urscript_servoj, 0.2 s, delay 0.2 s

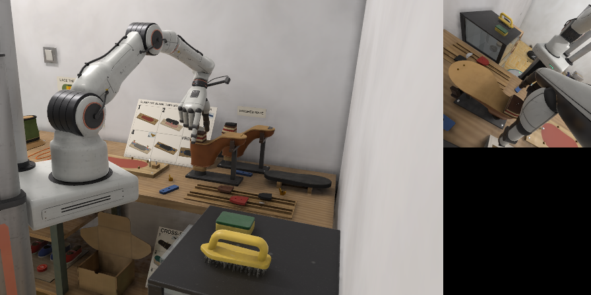R joints -20 50 61 -52 126 129, 634 153 191, 11 -2 -99, -87 -48 -9, 97, tips 22 -14 176, 21 147 177, 9 62 105, -14 57 93, -31 56 84. Torso joints 579. Base. Camera -328 -963 577, 67 69 -29, 72 -69 5
servoj([-0.3518, 0.8653, 1.0625, -0.9100, 2.1937, 2.2524])
rq_move(73)
set_thumb([0.022, -0.014, 0.176])
set_index([0.021, 0.147, 0.177])
set_middle([0.009, 0.062, 0.105])
set_ring([-0.014, 0.057, 0.093])
set_little([-0.031, 0.056, 0.084])
set_torso([0.579])
set_base([0.000, 0.000, 0.0000])

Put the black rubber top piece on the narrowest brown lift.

servoj([-0.3065, 0.8210, 1.1075, -0.9263, 2.1821, 2.2171])
rq_move(132)
set_thumb([0.022, 0.008, 0.177])
set_index([0.021, 0.122, 0.178])
set_middle([0.009, 0.062, 0.104])
set_little([-0.030, 0.056, 0.085])
